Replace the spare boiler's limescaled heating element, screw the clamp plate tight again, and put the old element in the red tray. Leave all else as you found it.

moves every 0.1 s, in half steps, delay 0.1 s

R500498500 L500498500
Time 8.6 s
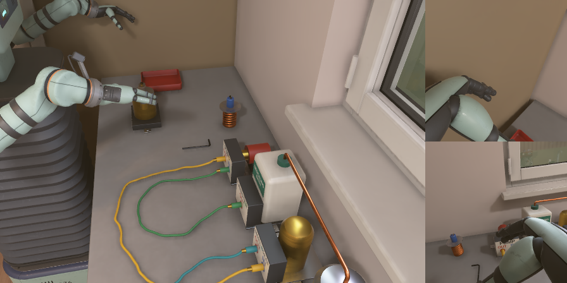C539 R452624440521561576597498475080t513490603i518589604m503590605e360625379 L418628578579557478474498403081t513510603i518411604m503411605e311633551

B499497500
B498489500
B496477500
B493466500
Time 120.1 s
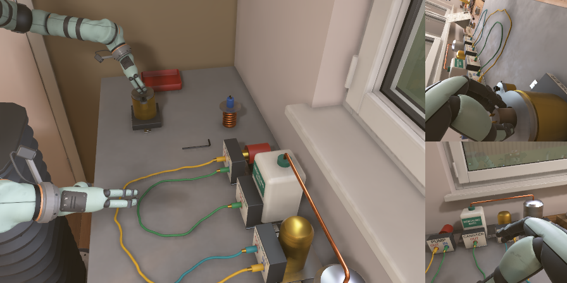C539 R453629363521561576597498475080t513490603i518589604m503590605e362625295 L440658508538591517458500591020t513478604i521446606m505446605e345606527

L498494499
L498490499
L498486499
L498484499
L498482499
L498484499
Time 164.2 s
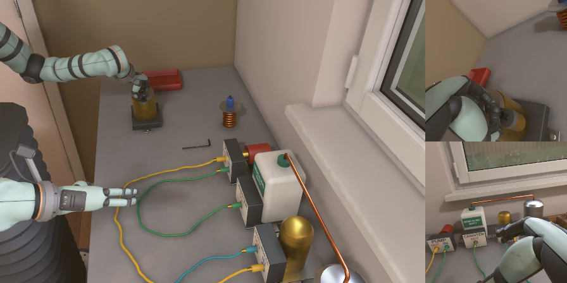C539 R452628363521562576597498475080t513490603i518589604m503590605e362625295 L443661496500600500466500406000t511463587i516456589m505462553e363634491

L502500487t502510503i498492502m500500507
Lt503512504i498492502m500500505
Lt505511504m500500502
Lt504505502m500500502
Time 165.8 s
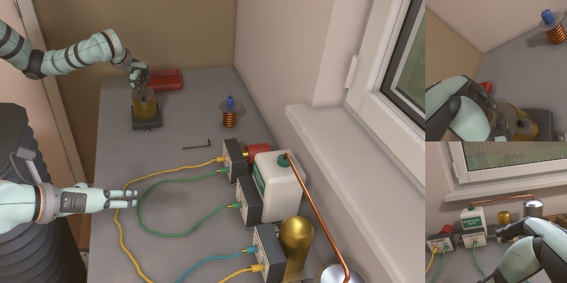C539 R453629362521561576597498475080t513490603i518589604m503590605e362625295 L443650496500600500445500416006t515474591i515447591m506464562e361629501

L492498524497600500500
L493496522497600500500
L493496522498600499500
L495496524497600498500
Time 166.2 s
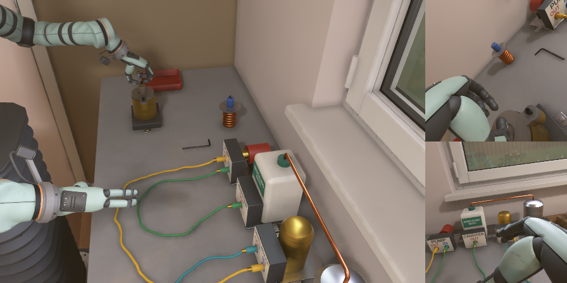C539 R452629363521561576597498475080t513490603i518589604m503590605e362625295 L442650502499600501401499484006t515474591i515447591m506464562e350613522

L497496525496600499500e509456524
L497496525498598499500e528478508
L495496524498598499500e547490500
L496496522500600500500e563494492
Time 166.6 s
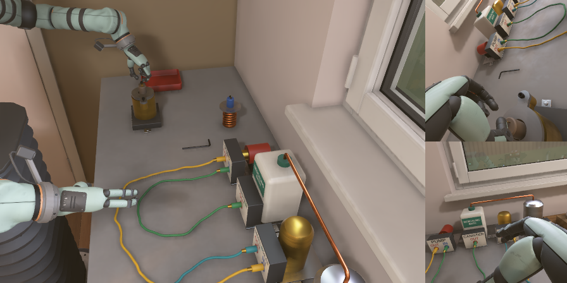C539 R452629363521561576597498475080t513490603i518589604m503590605e362625295 L441650507500600500417499556006t515474591i515447591m506464562e351603528

L495494521500600500500
L496494519499600502500
L495496521499600502500
L493496520500600500500
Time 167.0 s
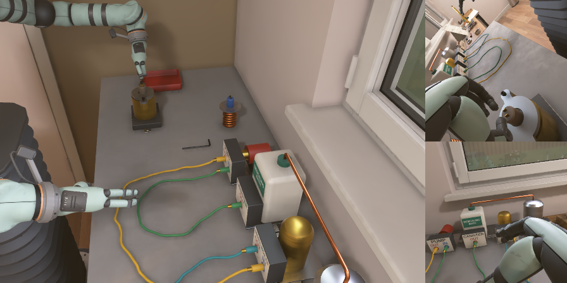C539 R453629363521562576597498475080t513490603i518589604m503590605e362625295 L440650512500600500478500597006t515474591i515447591m506464562e367600525

L493498520503600500500
L495498521504600501500
L495496521503598502500
L495500521503596502500e554472470
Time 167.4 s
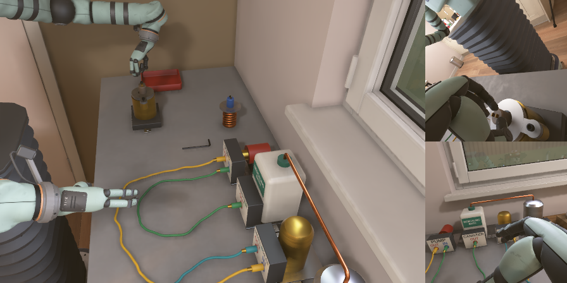C539 R452629363521562576597498475080t513490603i518589604m503590605e362625295 L439650516501600499551501586006t515474591i515447591m506464562e384596519

L494508518504588501500e537476480
L495530514503558500500e524498478
L495550506502526501500
L496548502502508501500
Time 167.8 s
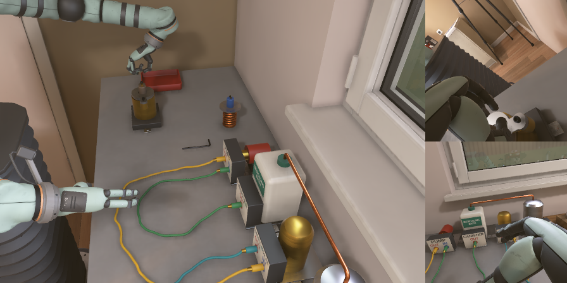C539 R453629362521561576597498475080t513490603i518589604m503590605e362625295 L439653520500600499591500542006t515474591i515447591m506464562e393592514

L498532499
L498514499
hold
L497498498
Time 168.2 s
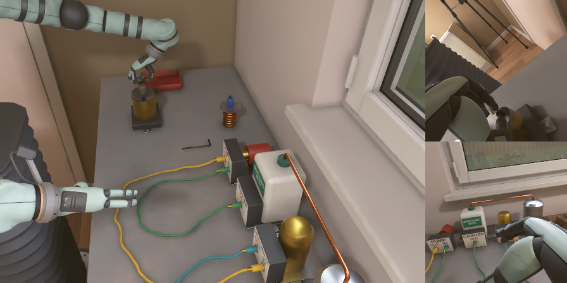C539 R453629363521561576597498475080t513490603i518589604m503590605e362625295 L439661520499600500592501539006t515474591i515447591m506464562e396596509

hold
hold
hold
Lt499497500i500503500
Lt500495500i501505500
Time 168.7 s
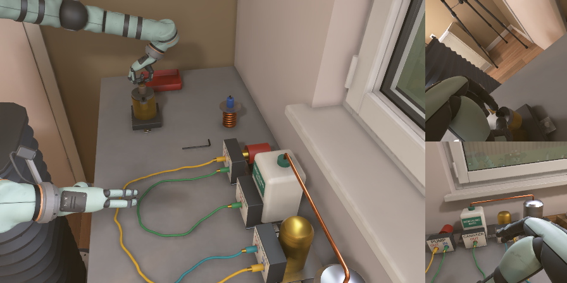C539 R452629363521561576597498475080t513490603i518589604m503590605e362625295 L439661520500600500592500539006t515474591i515447591m506464562e395596509

hold
Lt500497500i501505500
Lt500497500i500499500
Lt500497497i500505497m500500499
Lt501492494i502510493m500500497
Lt502490493i503512493
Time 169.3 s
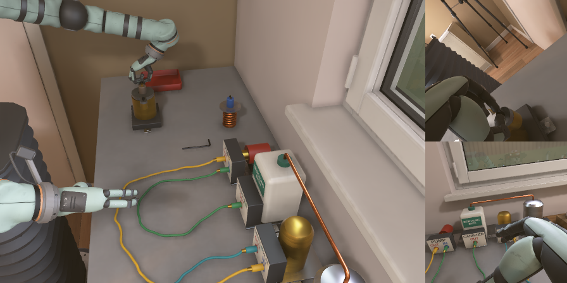C539 R452629363521561576597498475080t513490603i518589604m503590605e362625295 L439661520500600500592500539000t515469590i515451591m506463561e395596509

Lt501492495i502510494m500500497
Lt501491495i502511494m500500497
Lt501495497i501507497
Lt501494497i499508496m500500497
Lt502492495i499509494
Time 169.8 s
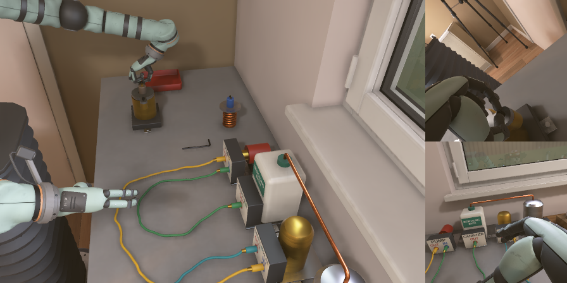C539 R452629362521561576597498475080t513490603i518589604m503590605e362625295 L439661520500600500592500539000t515469590i519452591m506463557e395596509

Lt502491495i501510494m500500498
Lt502489493i501512492m500500498
Lt502487493i500513491
Li501514491m500499498
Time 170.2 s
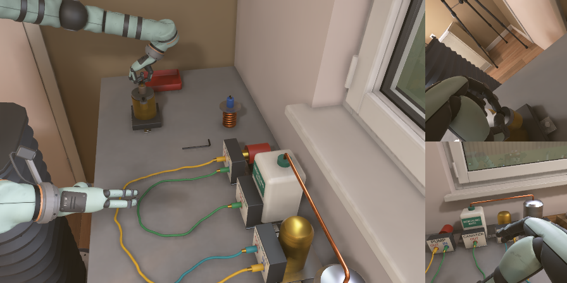C539 R452629362521561576597498475080t513490603i518589604m503590605e362625295 L438661520500600500592500539000t515469590i517452591m506463554e395596509

Lt503487492
hold
hold
L498498499501452498500
L500498500501402498500
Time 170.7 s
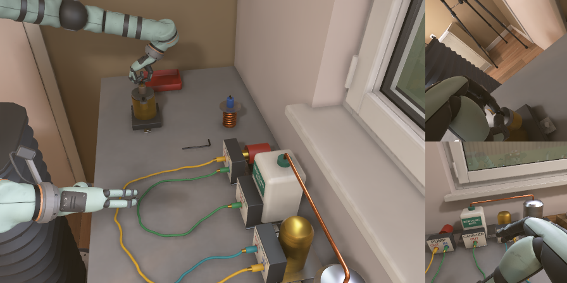C539 R452629363521561576597498475080t513490603i518589604m503590605e362625295 L438661520500600500592500539000t514469590i516452592m506462553e395596509

L500498503500382500500
L498498503498380499500
L495498504498382499500
L495498504500382500500
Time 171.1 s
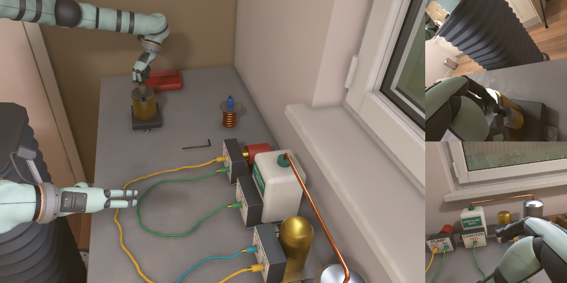C539 R453629362521561576597498475080t513490603i518589604m503590605e362625295 L439661520500600501536499593000t513470590i516453591m506462553e386597517

L493498502500380500500
L492498504501380498500t506486492i502511492e384494546
L490498503501382498500e394478539
L489498502500384497500
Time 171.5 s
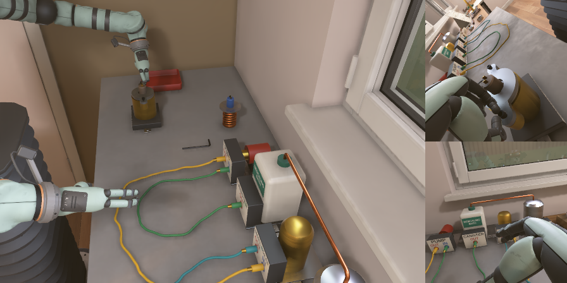C539 R453629363521561576597498475080t513490603i518589604m503590605e362625295 L440661521499600501459499591000t510469589i516455590m506462553e362598528

L488496499500392497500t506488493i502513493
L486498495500404497500e458478514
L487500491498408499500e458536489
L488500489498398499500t506490494i503514492e464580468
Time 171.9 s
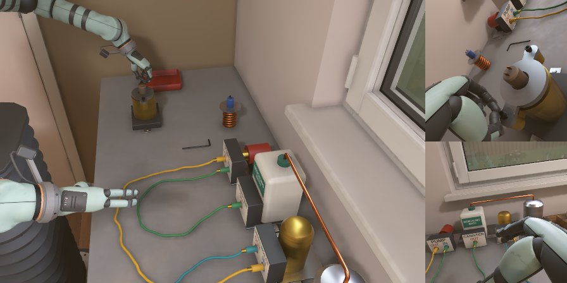C539 R453629363521562576597498475080t513490603i518589604m503590605e362625295 L439661522498600501403498523000t511463588i516456590m506462553e349592533

L489500492501388498500t507490494e485592457
L490500490502382497500i503514492
L490500490504380498500t508490494
L491500488503380500500i503514492
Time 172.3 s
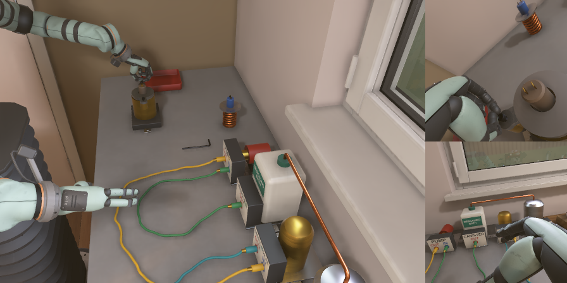C539 R453629363521562576597498475080t513490603i518589604m503590605e362625295 L439661522499600499417499445000t509460588i516457590m506462552e346609525

L492500487503400500500t507492494i503513492
L493500485503448500500t505499498i501506497m500500503
Lt502508501i499496500m500500505
L493500485500498500500t505514503i499490502m500502507
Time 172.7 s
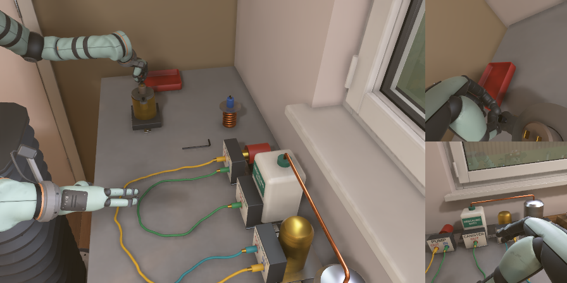C539 R453629363521562576597498475080t513490603i518589604m503590605e362625295 L438661523500600500470500405000t509459588i517457590m506462553e356623511

Lt506515503i498490502m500501507
Lt507515505
Lt505508502i499498501
Lt501501500
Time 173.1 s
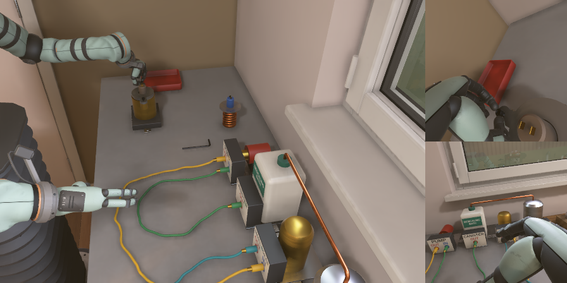C539 R452629362521561576597498475080t513490603i518589604m503590605e362625295 L437661521500600499471499404006t514474590i515447592m506464561e357624510

Lt499498499i500501500
hold
L497496500t499498500
Lt500499500
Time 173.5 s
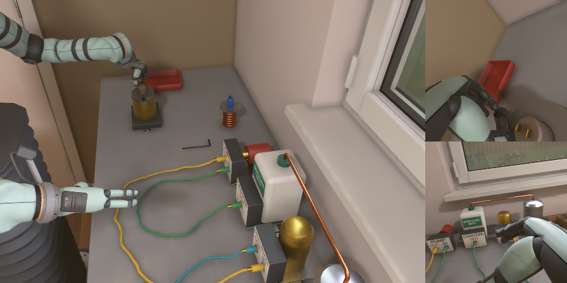C539 R453629363521561576597498475080t513490603i518589604m503590605e362625295 L438661521500600499471499404007t515475590i515447592m506464562e357624510

hold
L500498500500518500500
L500496503500564500500
L499496502500602500500
